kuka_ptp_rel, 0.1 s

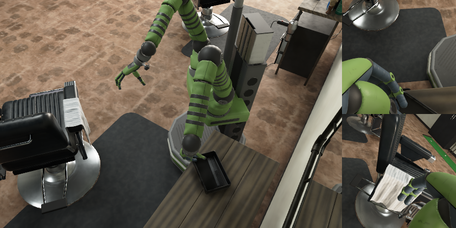R joints -41 29 2 103 -59 47 78, 550 73 977, 0 0 -100, 100 0 0, 118, tips 15 -28 141, 23 110 144, 6 110 144. L joints -19 22 -81 108 16 68 -87, 276 562 898, -63 -1 -78, -70 44 56, 32, tips 15 -17 147, 23 -64 144, 6 -64 144. Torso joints 344. Camera 566 1235 2048, -14 -64 -75, -98 19 2

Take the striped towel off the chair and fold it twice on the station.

R: PTP_REL {A1 -0.01, A2 0.04, A3 -0.04, A4 0.08, A5 -0.09, A6 -0.08, A7 0.12}
L: PTP_REL {A1 0.54, A2 0.31, A3 3.30, A4 -0.65, A5 -4.37, A6 -0.45, A7 2.23}
L: GRIP(32.0)
SET_torso({t1 0.8})
